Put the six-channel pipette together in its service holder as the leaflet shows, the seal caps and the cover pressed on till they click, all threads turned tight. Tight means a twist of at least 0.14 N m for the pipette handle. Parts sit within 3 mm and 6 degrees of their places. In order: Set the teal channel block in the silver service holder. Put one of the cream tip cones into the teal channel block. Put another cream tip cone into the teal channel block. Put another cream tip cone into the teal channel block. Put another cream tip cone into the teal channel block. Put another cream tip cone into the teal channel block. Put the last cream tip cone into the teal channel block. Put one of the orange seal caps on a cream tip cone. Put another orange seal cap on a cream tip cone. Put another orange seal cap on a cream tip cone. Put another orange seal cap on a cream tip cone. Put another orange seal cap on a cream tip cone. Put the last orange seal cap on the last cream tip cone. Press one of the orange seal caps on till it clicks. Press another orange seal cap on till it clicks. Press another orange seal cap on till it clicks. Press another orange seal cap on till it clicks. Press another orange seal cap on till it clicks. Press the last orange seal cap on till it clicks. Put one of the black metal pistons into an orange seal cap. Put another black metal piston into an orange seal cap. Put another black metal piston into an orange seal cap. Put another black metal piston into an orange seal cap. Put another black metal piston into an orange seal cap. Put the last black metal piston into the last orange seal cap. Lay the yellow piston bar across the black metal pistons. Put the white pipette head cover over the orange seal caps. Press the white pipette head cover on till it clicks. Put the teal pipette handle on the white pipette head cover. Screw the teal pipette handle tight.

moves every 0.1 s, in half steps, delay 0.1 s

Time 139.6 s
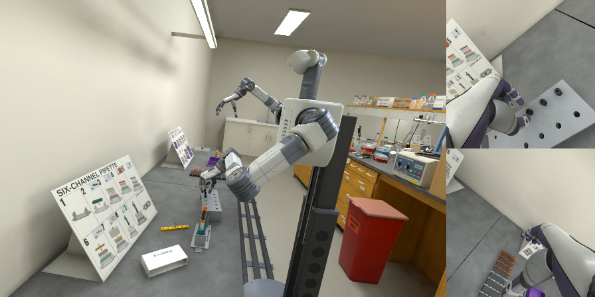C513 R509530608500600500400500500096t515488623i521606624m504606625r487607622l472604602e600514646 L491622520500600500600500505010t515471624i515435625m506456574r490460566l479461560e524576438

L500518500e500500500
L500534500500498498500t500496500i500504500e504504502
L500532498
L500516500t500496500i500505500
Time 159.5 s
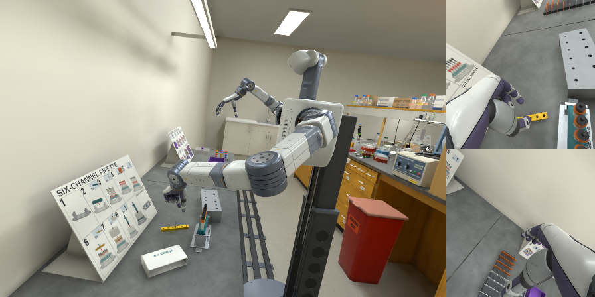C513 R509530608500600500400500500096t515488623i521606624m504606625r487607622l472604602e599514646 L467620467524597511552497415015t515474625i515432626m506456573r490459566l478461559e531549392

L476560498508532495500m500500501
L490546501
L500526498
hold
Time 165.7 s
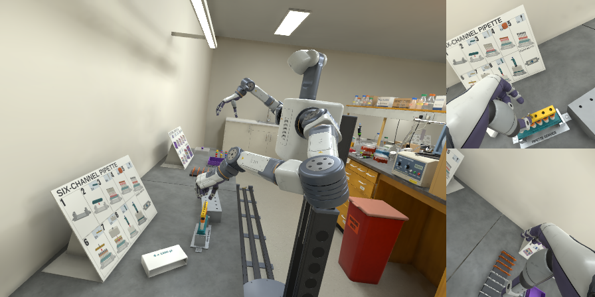C513 R509530608500600500400500500096t515488623i521606624m504606625r487607622l472604602e600514646 L491599457499596526600501499017t515475625i515431626m507456570r490458563l478461556e560544373

L438530451457472485500m500500502l500500502e429524540
L427550442449466484500m499500502r500501501
L425554440447464484500m499500502r500501501l500500502
L425558440447464484500m500500502r500501501
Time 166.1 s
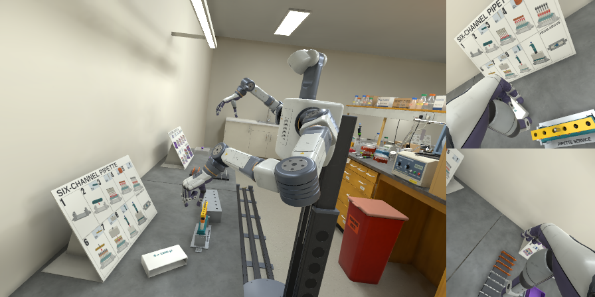C513 R509530608500600500400500500096t515488623i521606624m504606625r487607622l472604602e600513646 L479605446506600498598494520017t515476625i515431626m506457572r490459564l478461559e548548380

L425558440447464484500m500500502r500501501
L425562440447466484500r500501501
L429564443449468486500
L442574452457474489500e441526589
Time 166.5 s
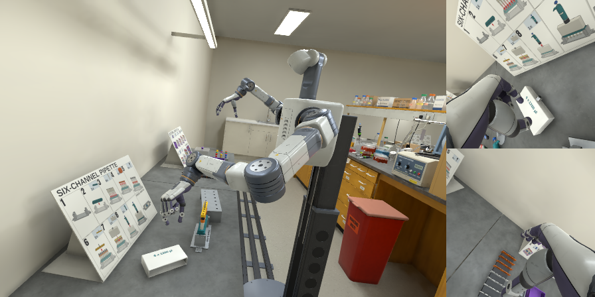C513 R509530608500600500400500500096t515488623i521606624m504606625r487607622l472604602e600513646 L465617432523592467589494545017t515476625i515430626m506457574r490460566l478461560e532555395

L459580465467480493500
L476574480482490497500
L491562491
L500538496
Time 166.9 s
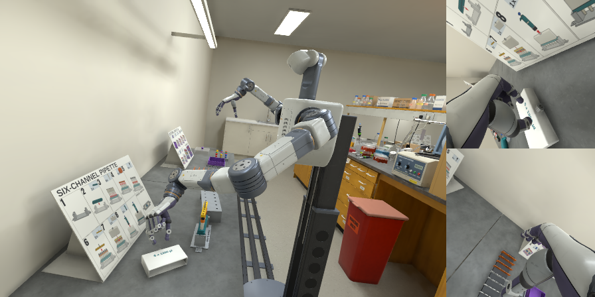C513 R509530608500600500400500500096t515488623i521606624m504606625r487607622l472604602e600514646 L458631426532583454583500556017t515476625i515430626m506457574r490460566l478461560e523560411

hold
hold
L500502502
hold
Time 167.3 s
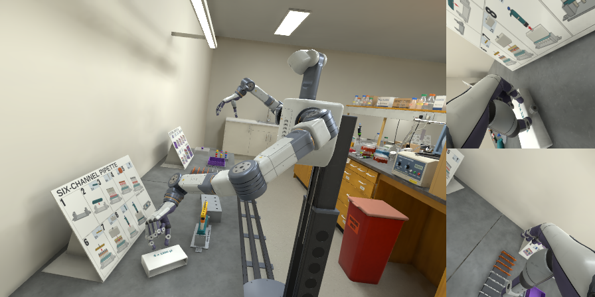C513 R509530608500600500400500500096t515488623i521606624m504606625r487607622l472604602e600514646 L458634425531583453583500556017t515476625i515430626m506457574r490460566l478461560e523562412

hold
L500522500
L500540500t500494500i500508500
L502536500
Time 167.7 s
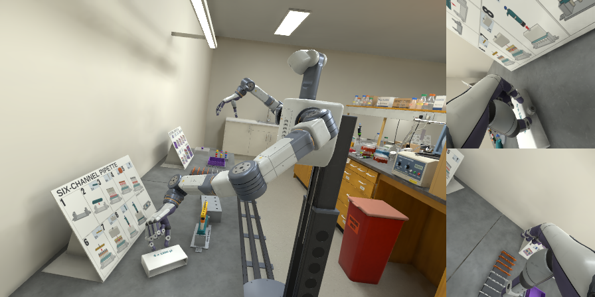C513 R509530608500600500400500500096t515488623i521606624m504606625r487607622l472604602e600514646 L458637426531583453583500556017t515476625i515431626m506457574r490460566l478461560e523563413

L500516500t500494500i501508499
Lt500495500i501508500
Lt500495500i501507500
Lt500497499i500504498
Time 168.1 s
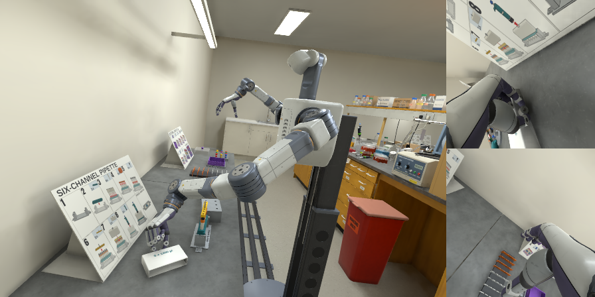C513 R509530608500600500400500500096t515488623i521606624m504606625r487607622l472604602e600514646 L458640426531583453583500556006t515470625i516440627m506457574r490460566l478461560e523565415

Lt501490497i502510496m500500498r500499498l501500498
Lt502483494i503515493m500500497r500500497
Lt502482494i503517494m500500497r500500497l501499497
L500500500t501482494i502518493m500500497r500500497
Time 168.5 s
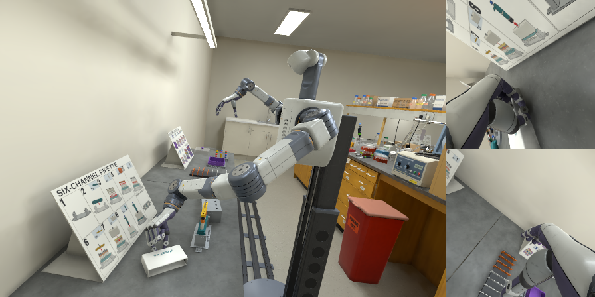C513 R509530608500600500400500500096t515488623i521606624m504606625r487607622l472604602e600514646 L458640426531583453583500556004t516468624i517441626m506456572r490460563l479461557e523565415

L500496498502500502500m500500497r500500497l501500498
L502488498511500507500t502483494m500500497r500500497l500500498
L504478496523498516500m500500497r500500497l500500498
L505468492538498525500e540476419
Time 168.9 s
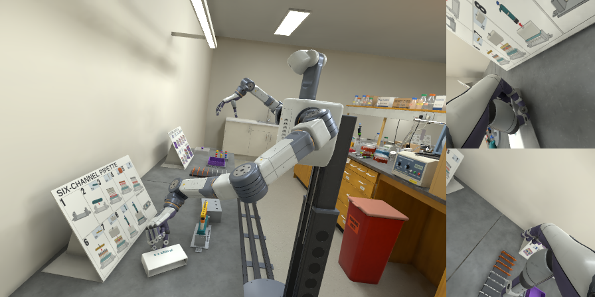C513 R509530608500600500400500500096t515488623i521606624m504606625r487607622l472604602e600514646 L458639426529586457583500556004t515468624i516441625m506456568r491460560l479460555e524565413

L503458492549500532500m500500497r500499497l500499498
L502450496559500537500
L502452500563500541500m500500497l500499498
L502456498566500543500r499499499l500499498
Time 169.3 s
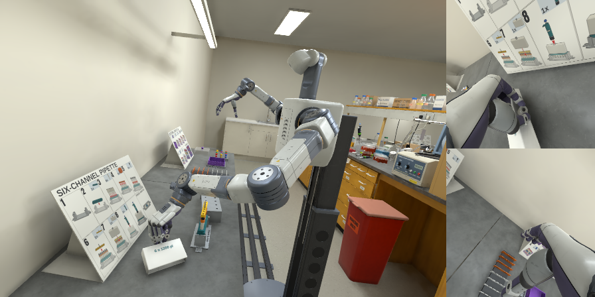C513 R509530608500600500400500500096t515488623i521606624m504606625r487607622l472604602e600513646 L457630426503600496583500556004t515468624i516441625m506456565r491459557l479459552e539559391

L504466494566500545500
L507476487566500543500m500499499r499498499
L514484477561500541500e584478447
L520488468557500538500e581484459
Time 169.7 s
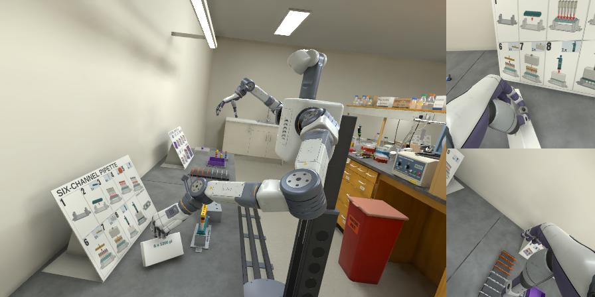C513 R509530608500600500400500500096t515488623i521606624m504606625r487607622l472604602e600513646 L457624426477591534583500556004t515468624i516441625m506455563r490457556l478458551e553556381

L523494466551496534500
L526498468545488531500
L526502474536476527500t502486496i503515495
L523504482526462522500t501487496i502514495
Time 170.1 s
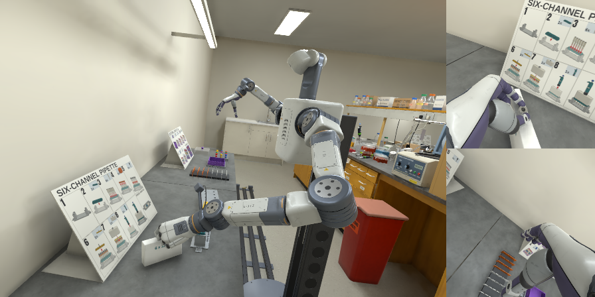C513 R509530608500600500400500500096t515488623i521606624m504606625r487607622l472604602e600514646 L462622420452565559578500563005t515468624i516441626m506455563r490457556l478458551e574560376

L517506489517450517500t501486496i502515495
L510502497507444509500t502484495i503517494
L504502502502450502500t502483494i503518493e520566553
L502502506500464500500
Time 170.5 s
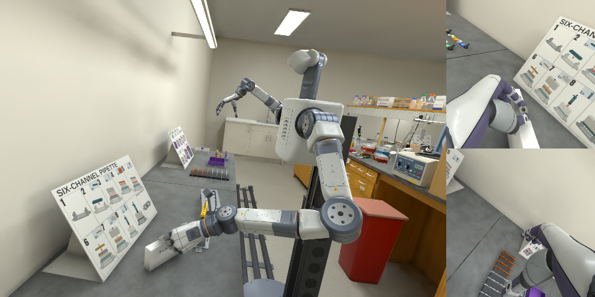C513 R509530608500600500400500500096t515488623i521606624m504606625r487607622l472604602e600514646 L464622418431556546555500583005t515468624i516441626m506455563r490457556l478458551e583574385

L500504504500478500500
L500508502
hold
L500504500
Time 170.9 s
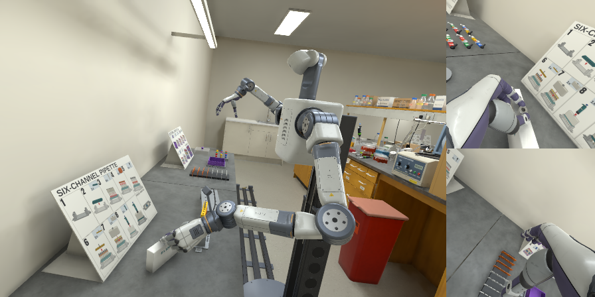C513 R509530608500600500400500500096t515488623i521606624m504606625r487607622l472604602e600514646 L464623418426556536544499590004t515468624i516441625m506455563r490457556l478458551e584580391

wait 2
Lt501487496i502513495
L502500500t501496499i501505499
Lt500501500i500499500
L504498498t500503500i500497500
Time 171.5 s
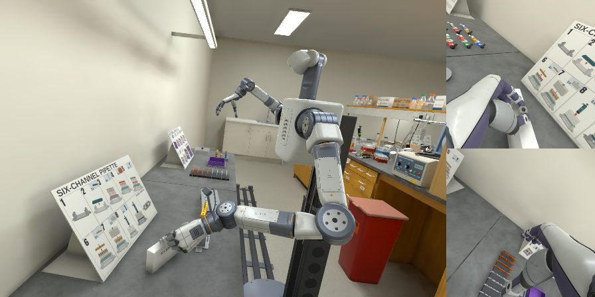C513 R509530608500600500400500500096t515488623i521606624m504606625r487607622l472604602e600514646 L464623419426556536544500590006t515469624i516440626m506455563r490457556l478458551e584581391

L515488491t500504500i499496500
L529478486t500508500i499490499m500502503r500502504l500502504
L535474483t500506500i499492500m500503505r500501504l500501503
L531476485t500502500i500496500m500501507r500502506l501502506
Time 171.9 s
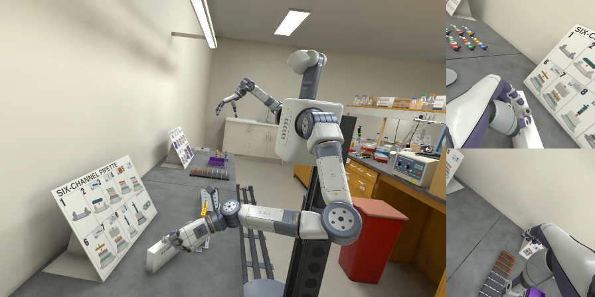C513 R509530608500600500400500500096t515488623i521606624m504606625r487607622l472604602e600514646 L468620417426556536544500590016t515475624i515433625m506457565r490458558l478460553e587578389

L517486491r500500504l501501504
Lm500500504r500500503l500500503
Lm500500502r500500502l500500502
Lm500500502r500500502
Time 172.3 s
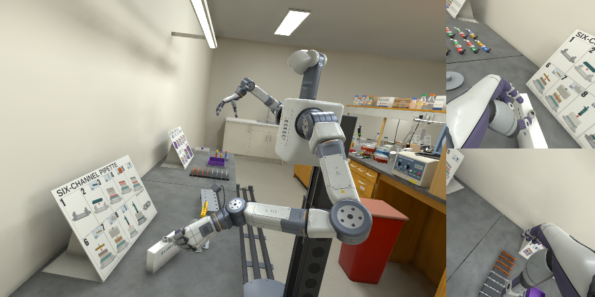C513 R509530608500600500400500500096t515488623i521606624m504606625r487607622l472604602e600514646 L471618415426557536544500590017t515476624i515430626m506458572r490459564l478461558e590575386

Lm500499502
L500498500496506498500t500506500i500494500r500500501l501500501e493488489
L496496500490514497500m500499502r500501501
L492494501479528494500
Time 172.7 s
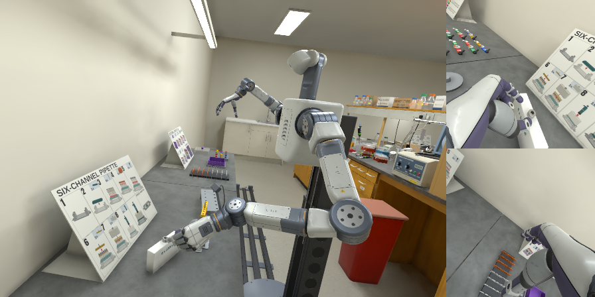C513 R509530608500600500400500500096t515488623i521606624m504606625r487607622l472604602e599514646 L471618415428558538548502588024t515480624i515426626m506457574r490459565l479461559e589573384

L488494501471540492500
L486492501465550491500
L486492503465552489500
L486492503463552487500
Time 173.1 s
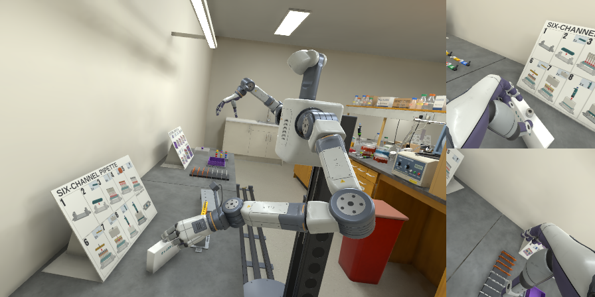C513 R509530608500600500400500500096t515488623i521606624m504606625r487607622l472604602e599514646 L469617416443570543570514570026t515481624i515425626m506456574r490460566l479461560e585564378

L486492505463552487500
L486490505463554489500
L486490505463554489500
L486492505465552489500
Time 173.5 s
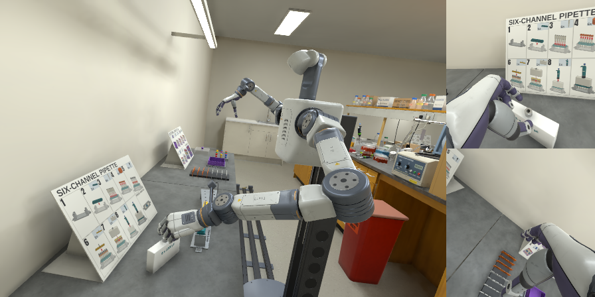C513 R509530608500600500400500500096t515488623i521606624m504606625r487607622l472604602e599514646 L467616417465585540591521536026t515481624i515424626m506456574r490460566l479461560e575550371

L486494505467548489500
L486494505467546491500
L489494507465550491500
L489496509465550489500
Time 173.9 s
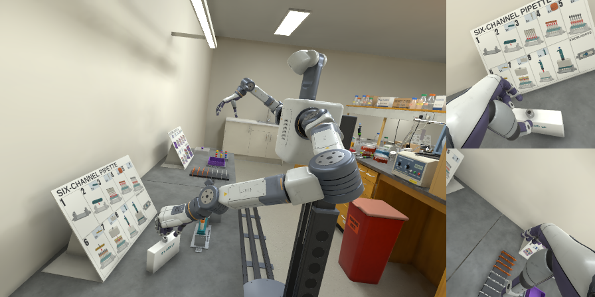C513 R509530608500600500400500500096t515488623i521606624m504606625r487607622l472604602e599514646 L465615417483595527598518499026t515481624i515424626m506456574r490460566l479461560e564539370

L489498509465552489500
L489500511465552489500
L491504511471544490500
L495510508477532494500
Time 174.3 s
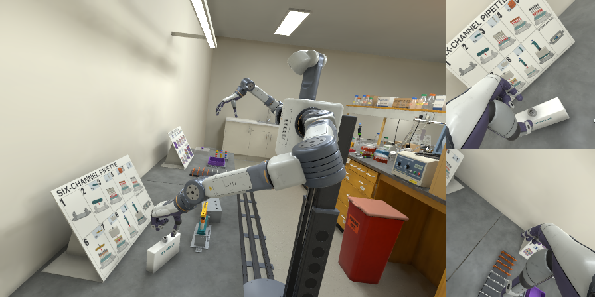C513 R509530608500600500400500500096t515488623i521606624m504606625r487607622l472604602e599514646 L463616418498600505591504459026t515481624i515424626m506456574r490460566l479461560e552532373

L498516504488516497500
L500518500
hold
hold
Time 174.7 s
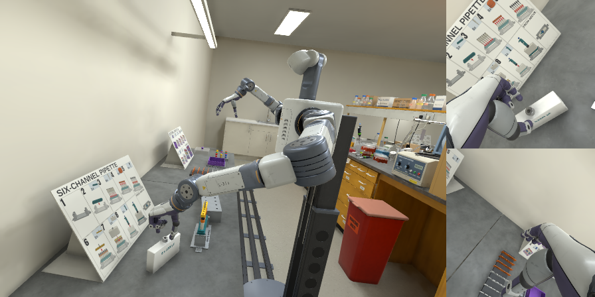C513 R509530608500600500400500500096t515488623i521606624m504606625r487607622l472604602e599514646 L463618418500600500588500452026t515481624i515424626m506456574r490460566l479461560e550533374

hold
L500514502
L500530502500498498500
L500538502
L500534500t500495500i500506500
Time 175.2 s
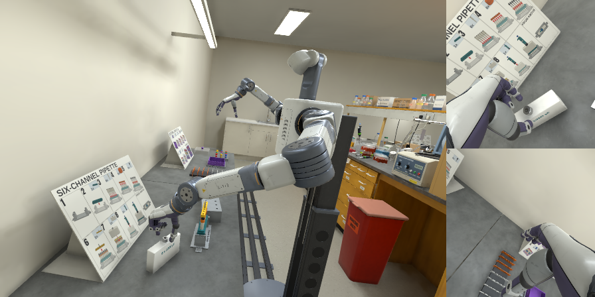C513 R509530608500600500400500500096t515488623i521606624m504606625r487607622l472604602e599514646 L463621419500600500588500453026t515481624i515424626m506456574r490460566l479461560e549535375

L500524500
L500514500t500495500i500506500
Lt500496500i500506500
Lt500497500i500506500
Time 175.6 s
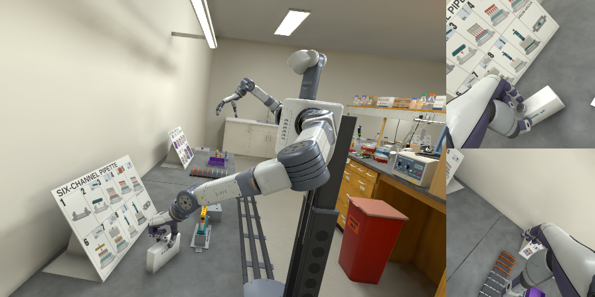C513 R509530608500600500400500500096t515488623i521606624m504606625r487607622l472604602e599514646 L463627419500600500588500453018t515476624i515431626m507456574r490460566l479461560e547537376

Lt500499500i500506500
Lt500497499i500505498
Lt500491498i501509497m500500497r500500498l500500498
Lt501485497i502513496r500500497
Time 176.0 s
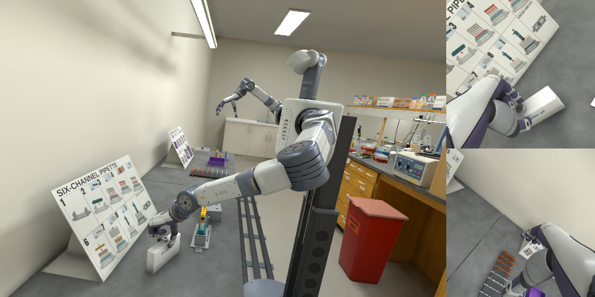C513 R509530608500600500400500500096t515488623i521606624m504606625r487607622l472604602e599514646 L463627419500600500588500453016t515476624i515434626m507456574r490460566l479461560e547537376

Lt501485496m500500497r500500497l501500497
L500488500t501485496i502513496m500500497r500500497
L500472500i502514496m500500497r500500497l501499497
L500448500t501486497m500500497r500500497
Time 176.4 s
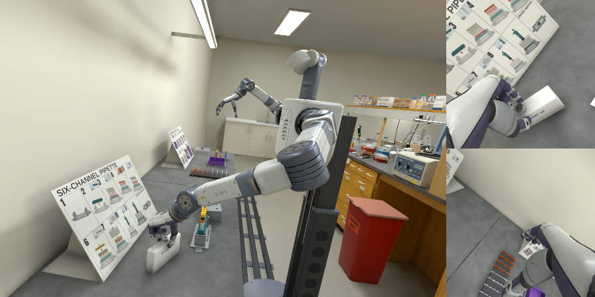C513 R509530608500600500400500500096t515488623i521606624m504606625r487607622l472604602e599514646 L463626419501600500588500453014t515474624i515435625m507456571r490460562l479461556e547537376

L502430500
L500418500m500500497r500499497l500500498
L500418500
L502416504500498500500m500500497r500499498l500500498
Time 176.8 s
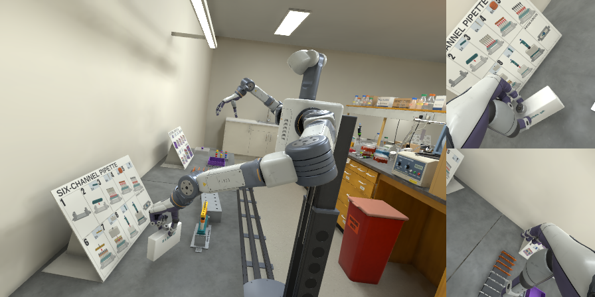C513 R509530608500600500400500500096t515488623i521606624m504606625r487607622l472604602e599514646 L463613419500600500588500453014t515475624i515435625m507456567r490460559l479460554e551532373

L507414509500496500500
L518416525500492500500m500499498r500499499l500499499
L529424540500488500500
L541434555500484500500
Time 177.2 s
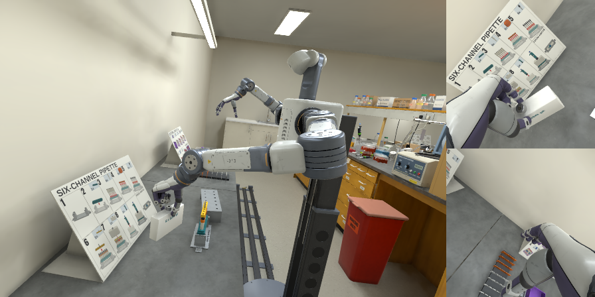C513 R509530608500600500400500500096t515488623i521606624m504606625r487607622l472604602e599514646 L464596421500600500590500456014t515474624i515435625m507456564r490459557l479460552e555527371

L550448568500480498500m500500499r499499499l500499499
L556462578500476498500
L561472581500474500500
L563478585502472500500e471498512
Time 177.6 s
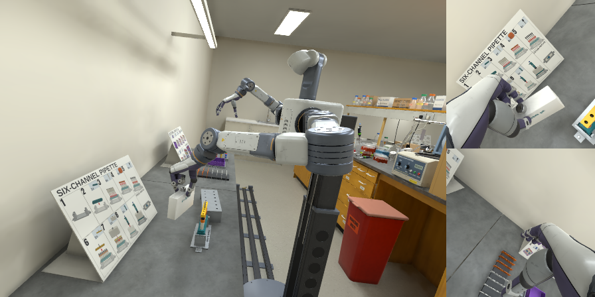C513 R509530608500600500400500500096t515488623i521606624m504606625r487607622l472604602e599514646 L474585434500600499595500468015t515474624i515435625m507455563r490458556l478458551e557525370

L565480587502472500500
L559486582500474500500
L552498572500476498500
L538512553502482498500
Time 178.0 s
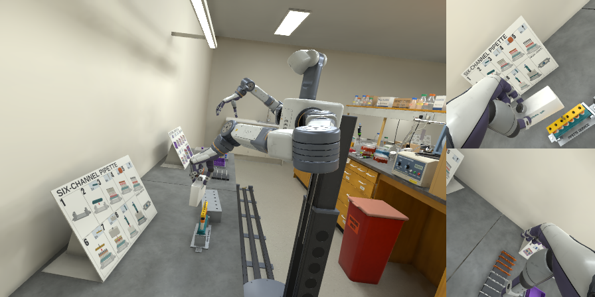C513 R509530608500600500400500500096t515488623i521606624m504606625r487607622l472604602e600514646 L486581451499600500599501487015t515474624i515435625m507455563r490457556l478458551e550526373

L522526530
L511528513500496498500
L504518504
hold
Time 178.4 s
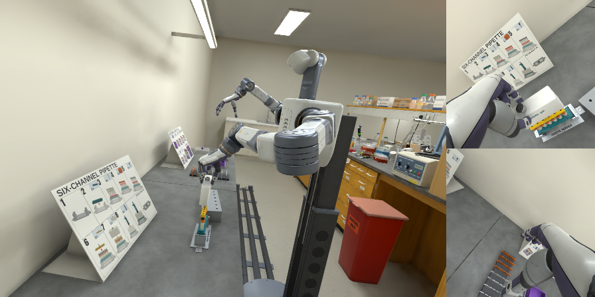C513 R509530608500600500400500500096t515488623i521606624m504606625r487607622l472604602e600514646 L492585458500600500600500495014t515474624i515435625m507455563r490457556l478458551e543530377

hold
hold
L500520500502500500500
L502544498
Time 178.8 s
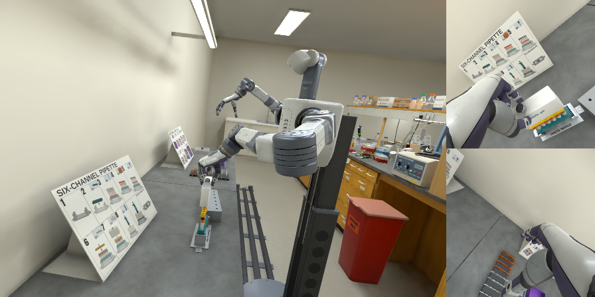C513 R509530608500600500400500500096t515488623i521606624m504606625r487607622l472604602e600514646 L492586459501600500600499496014t515474624i515435625m507455563r490457556l478458551e542530378

L502562498
L500568500e498522504
L500568500
L500560500
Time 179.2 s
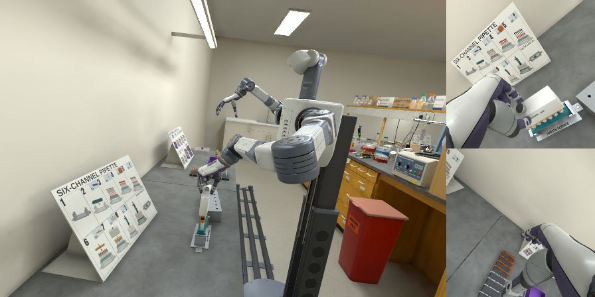C513 R509530608500600500400500500096t515488623i521606624m504606625r487607622l472604602e600514646 L492597458501600501600499496014t515474624i515435625m507455563r490457556l478458551e543535378

L502546500
L500530500
L500522500
L500520500
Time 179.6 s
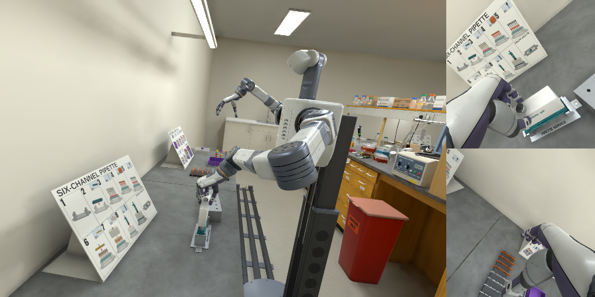C513 R509530608500600500400500500096t515488623i521606624m504606625r487607622l472604602e600514646 L492607458501600501600499496014t515474624i515435625m507455563r490457556l478458551e543539379

hold
L500504500
hold
hold
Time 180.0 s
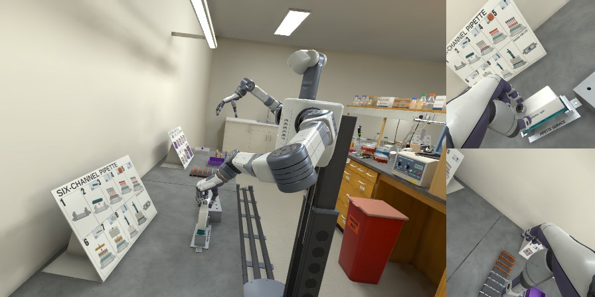C513 R509530608500600500400500500096t515488623i521606624m504606625r487607622l472604602e600514646 L492609458501600501600500496014t515474624i515435625m507455563r490457556l478458551e543540380

L500502500502500498500
L500504500
L500504500
L502506500
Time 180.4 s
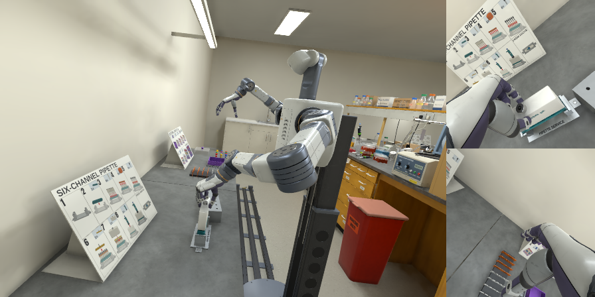C513 R509530608500600500400500500096t515488623i521606624m504606625r487607622l472604602e600514646 L492610459501600502600499496014t515474624i515435625m507455563r490457556l478458551e543540380

L502508500
L500510500
L500508500
hold
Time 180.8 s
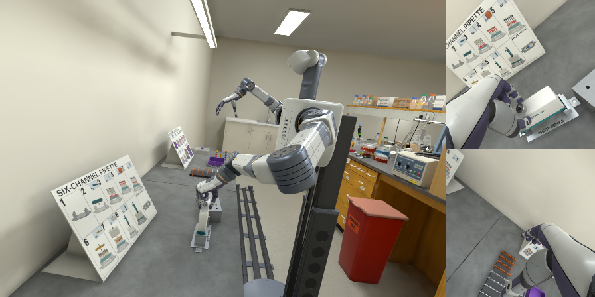C513 R509530608500600500400500500096t515488623i521606624m504606625r487607622l472604602e600514646 L492612458501600502600499496014t515474624i515435625m507455563r490457556l478458551e543541380

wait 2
Lt500493498i501507498
L500498500t500501500i500501500
Lt500502500i500498500
Lt500504500i500496500
L510504495500500504500t500510500i500489500m500501503r500501502l500501501
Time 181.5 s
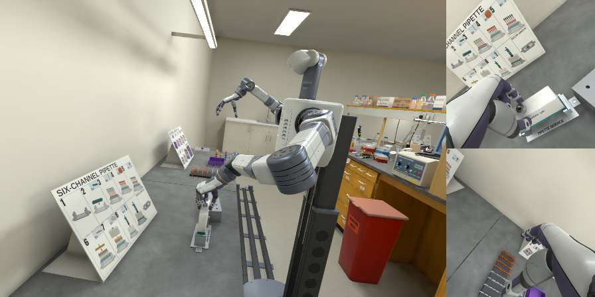C513 R509530608500600500400500500096t515488623i521606624m504606625r487607622l472604602e600514646 L492612458501600502600499496019t515477624i515432625m507455563r490457556l478458551e543541380

L517510491499500510500t500521500i500478500m500501507r501503503l501503503
L525518488499500514500t500521500i500477500m500502507r500502506l500501504
L523520490499500514500m499500506l501501503
L515518493499500508500m499500505r500500503l501500505
